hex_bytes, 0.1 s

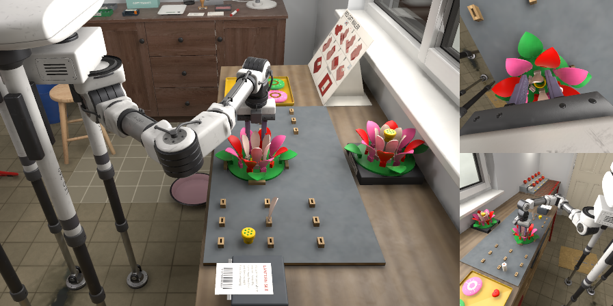R 61 641 1007, 1 100 7, 100 -1 -3, 35. Base. Camera 733, -2 57 82, 100 3 0

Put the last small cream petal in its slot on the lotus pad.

8018007DC800800800A33800800800
